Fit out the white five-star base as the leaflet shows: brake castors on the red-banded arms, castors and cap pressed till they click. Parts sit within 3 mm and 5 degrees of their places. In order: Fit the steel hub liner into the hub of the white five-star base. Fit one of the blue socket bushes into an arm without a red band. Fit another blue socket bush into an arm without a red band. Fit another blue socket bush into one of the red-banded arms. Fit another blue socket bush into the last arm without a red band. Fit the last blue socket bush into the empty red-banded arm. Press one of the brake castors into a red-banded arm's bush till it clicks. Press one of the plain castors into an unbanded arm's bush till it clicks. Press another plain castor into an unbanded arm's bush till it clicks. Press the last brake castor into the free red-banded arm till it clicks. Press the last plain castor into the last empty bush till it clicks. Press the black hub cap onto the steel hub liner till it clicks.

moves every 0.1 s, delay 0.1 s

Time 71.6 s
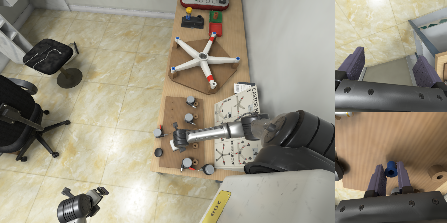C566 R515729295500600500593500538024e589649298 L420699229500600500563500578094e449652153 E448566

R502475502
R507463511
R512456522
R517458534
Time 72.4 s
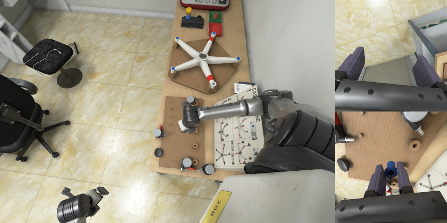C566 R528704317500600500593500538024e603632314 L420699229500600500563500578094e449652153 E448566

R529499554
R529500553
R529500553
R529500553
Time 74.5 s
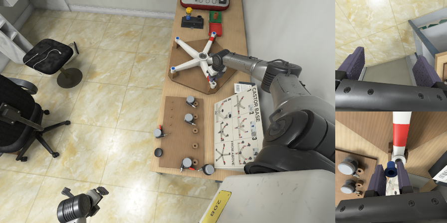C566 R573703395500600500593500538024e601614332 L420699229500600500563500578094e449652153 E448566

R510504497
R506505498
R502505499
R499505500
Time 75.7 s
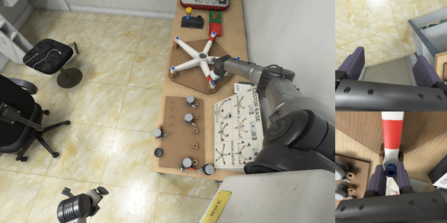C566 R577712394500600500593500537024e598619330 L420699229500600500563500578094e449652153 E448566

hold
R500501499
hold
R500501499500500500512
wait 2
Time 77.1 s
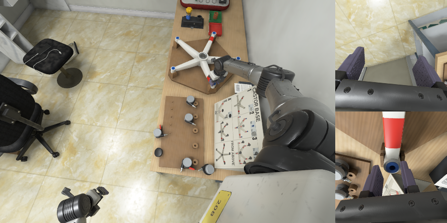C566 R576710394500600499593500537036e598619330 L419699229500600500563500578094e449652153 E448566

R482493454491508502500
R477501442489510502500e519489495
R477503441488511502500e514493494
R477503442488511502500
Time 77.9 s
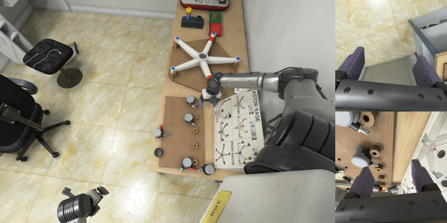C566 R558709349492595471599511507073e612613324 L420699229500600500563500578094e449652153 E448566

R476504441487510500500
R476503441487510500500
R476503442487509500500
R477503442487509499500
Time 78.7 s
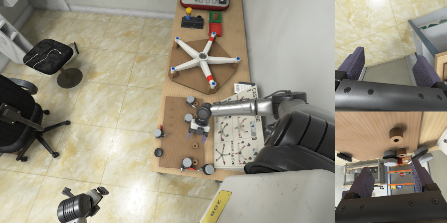C566 R537712297481578441597505475073e612628311 L420699229500600500563500578094e449652153 E448566

R478502447488508498500
R482501458490506499500
R488501471494504499500
R494500487497502499500
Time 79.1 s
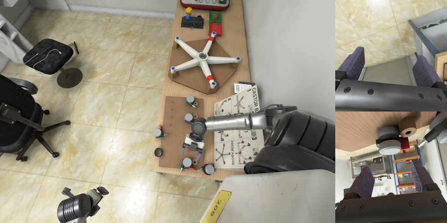C566 R528712277476569431594498465073e608637301 L420699229500600500563500578094e449652153 E448566

R499500497499501500500
hold
hold
R501505499496499502500
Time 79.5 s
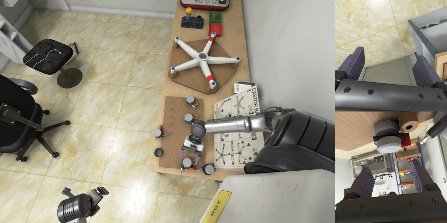C566 R527712275475568431593497463073e608638299 L420699229500600500563500578094e449652153 E448566

R501512498492499504500
R499521494492499505500
R498527490494499504500
R498524489
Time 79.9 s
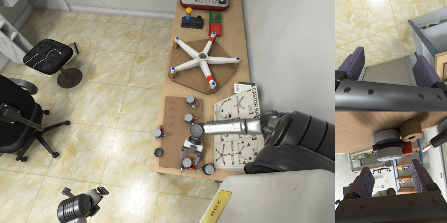C566 R527719273473559424594499465073e605642297 L420699229500600500563500578094e449652153 E448566

R498516492499500501460
R499509497500500500460
R500504499500500500460
hold
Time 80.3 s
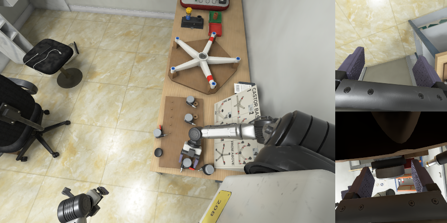C566 R526726270472557423594499465068e600646293 L420699229500600500563500578094e449652153 E448566

R500500500500500500460
R500500500500500500460
R500500500500500500490
R500500500500501500490
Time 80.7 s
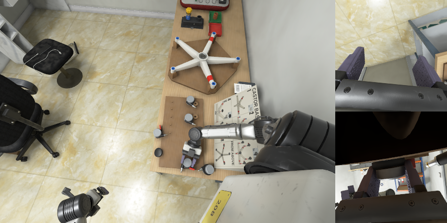C566 R526726270472557423594499465049e600646292 L420699229500600500563500578094e449652153 E448566

R500500500500500500490
hold
hold
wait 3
R500488500
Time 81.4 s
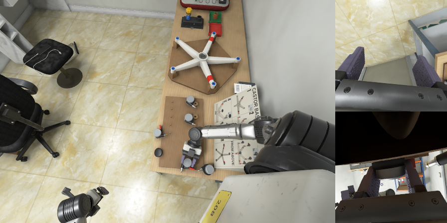C566 R526726270472557423594499465049e600646292 L420699229500600500563500578094e449652153 E448566

R500473502501500500500
R501459509503500499500
R501450517505501498500
R502446523507500497500
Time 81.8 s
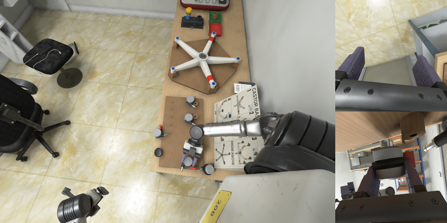C566 R526715272472559424594499465049e606641297 L420699229500600500563500578094e449652153 E448566

R502446527508500497500
R502446529508500497500
R503447530508500496500
R503447530509500496500
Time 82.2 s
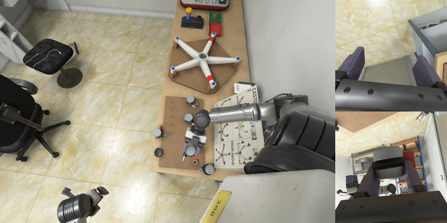C566 R527691283475569432594499465049e614627310 L420699229500600500563500578094e449652153 E448566

R503448531509500497500
R508451534510500496500
R512457536510500496500
R512472529508500497500
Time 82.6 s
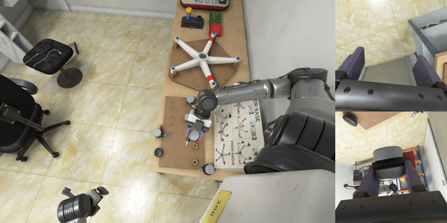C566 R530669297480580443593498464049e617607324 L420699229500600500563500578094e449652153 E448566

R510487519505500498500
R509494513504500498500
R509494513504500498500
R509493515504500499500
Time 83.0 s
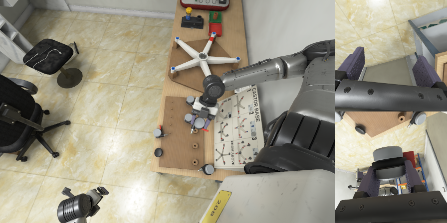C566 R535661306483586451593498464049e618589332 L420699229500600500563500578094e449652153 E448566

R508493513503500499500e483450522
R508494513503500498500
R516495523506500498500
R527497535510500497500
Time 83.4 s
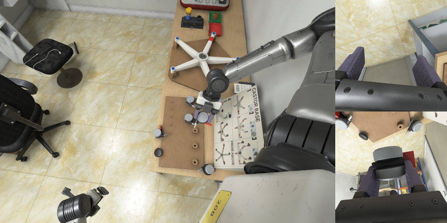C566 R539658312485588456593498464049e610568341 L420699229500600500563500578094e449652153 E448566

R531497538510500496500
R525499529508500496500
R515500518505500498500
R506500507502500499500
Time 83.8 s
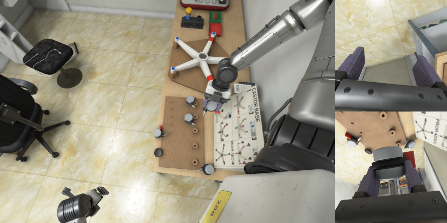C566 R550657326489594468593498463049e601546343 L420699229500600500563500578094e449652153 E448566

R502500501
hold
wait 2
B501499500
B503495500
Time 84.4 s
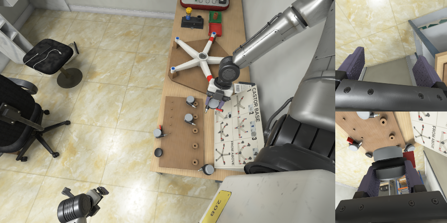C566 R552657328490595470593498463049e601544343 L420699229500600500563500578094e449652153 E448566

B508487500
B514478500
B518469500
B523461500
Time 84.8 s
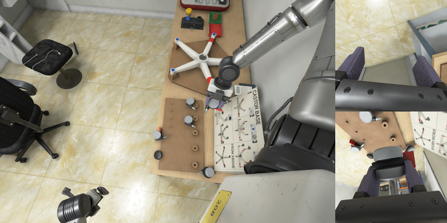C566 R552657328490595470593498463049e601544343 L420699229500600500563500578094e449652153 E448566

B527455500
B530449500
B532446500
B534444500
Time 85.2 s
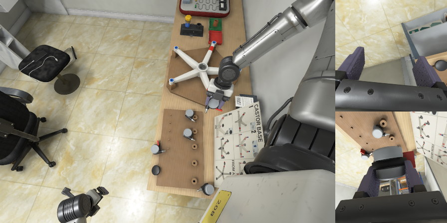C566 R552657328490595470593498463049e601544343 L419699229500600500563500578094e449652153 E448566

B534443500
B533444500
B532447500
B530450500
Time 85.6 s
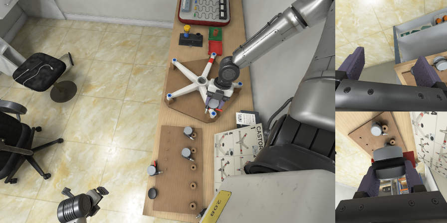C566 R552657328490595470593498463049e601544343 L420699229500600500563500578094e449652153 E448566

B526455500
B522462500
B518470500
B514478500
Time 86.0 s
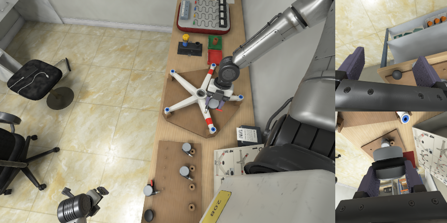C566 R552657328490595470593498463049e601545343 L420699229500600500563500578094e449652153 E448566

B508487500
hold
hold
hold
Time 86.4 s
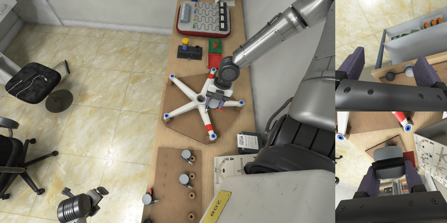C566 R552657328490595470593498463049e601544343 L420699229500600500563500578094e449652153 E448566

hold
hold
hold
R505500512502500499500
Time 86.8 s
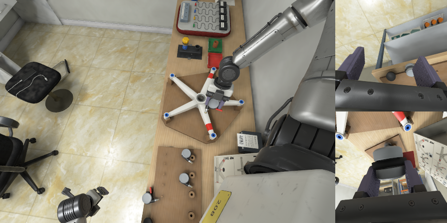C566 R552657328490595470593498463049e601544343 L420699229500600500563500578094e449652153 E448566

R511500527504500498500
R518500542507500498500
R523500553510500497500
R525500558510500496500
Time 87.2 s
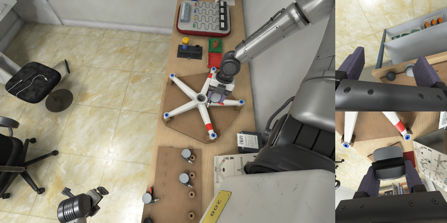C566 R557657338492597475593498463049e602542342 L420699229500600500563500578094e449652153 E448566

R525500560510500496500
R526500560511500496500e502503500
R526501560511500496500e501505501
R526504560511501496500
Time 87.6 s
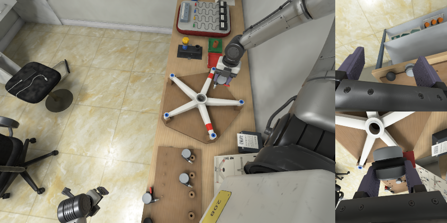C566 R568657364498599490593498463049e604543341 L420699229500600500563500578094e449652153 E448566

R526509559511501496500
R524518556512500496500
R521528551512499496500
R518533540511500496500
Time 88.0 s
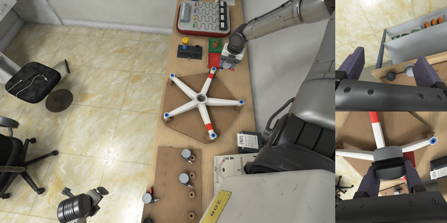C566 R579661389504600506593499462049e607554342 L420699229500600500563500578094e449652153 E448566

R515534529510501496500
R513535524509501497500e513578480
R511543524509501497500e495571484
R509549526510500497500e481566489
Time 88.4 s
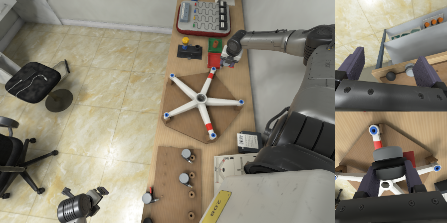C566 R586676404509598519592499462049e615586335 L420699229500600500563500578094e449652153 E448566

R506543519508500497500
R504530513506500497500
R502514508
R501504502502500500500
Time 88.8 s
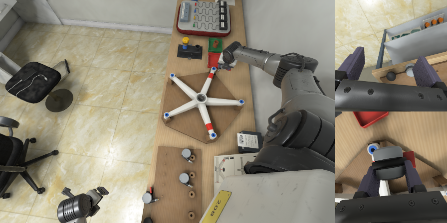C566 R590693412513595530592499461049e607608332 L420699229500600500563500578094e449652153 E448566

hold
R500500500
R498500501
R496501504503500498500
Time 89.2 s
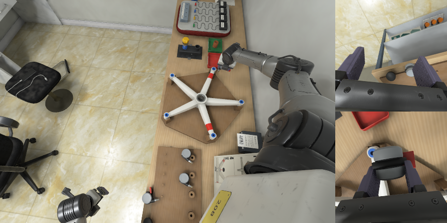C566 R590694413513594531592500461049e606609332 L420699229500600500563500578094e449652153 E448566

R494502507507501496500
R490503510511501495500
R487502513514501495500
R488502512513500496500
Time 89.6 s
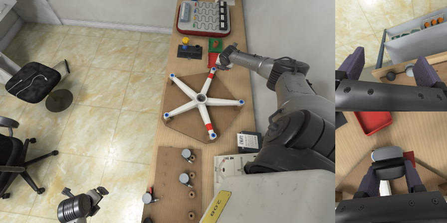C566 R588695416518590540592499460049e604612332 L420699229500600500563500578094e449652153 E448566

R492502508509500497500
R496503505505500498500
R499505502
R500506500
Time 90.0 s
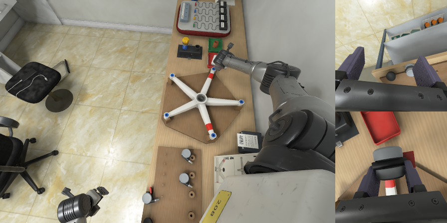C566 R584697419523582552592500460049e600616331 L420699229500600500563500578094e449652153 E448566

R500507499
R500506500
R501506500
R500506500
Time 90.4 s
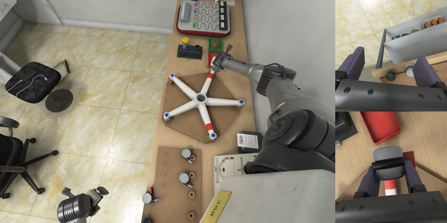C566 R584700419523582552592500460049e598618331 L420699229500600500563500578094e449652153 E448566

R500506500
hold
hold
hold
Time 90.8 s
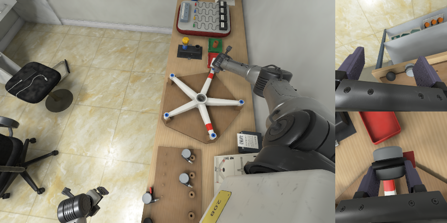C566 R584702420523582552592500460049e596620330 L420699229500600500563500578094e449652153 E448566

hold
hold
R500500499
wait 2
R499504499
R499509499499500500500
R500512500497500500500
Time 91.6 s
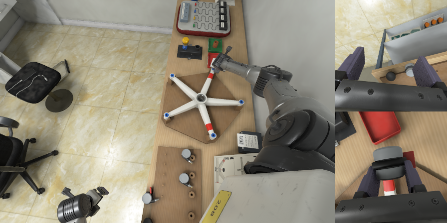C566 R584702419523582552592500460049e596620330 L420699229500600500563500578094e449652153 E448566

R500512500496500500500
R501512500495500499500
R501514499
R501514499496500499500
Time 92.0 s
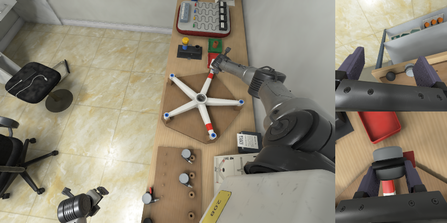C566 R584705420523583550592498460049e592622331 L420700229500600500563500578094e449652153 E448566

R501513499497500500500
R500508498500500501500
R500502497502500502500
R499497497504500502500
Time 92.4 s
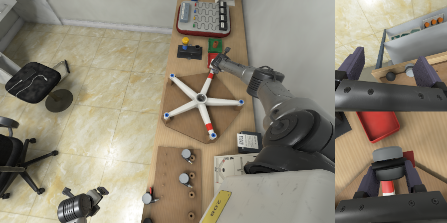C566 R584705420524584549591497460049e591622331 L420700229500600500563500578094e449652153 E448566

R498494497
R498493499503500502500
hold
hold
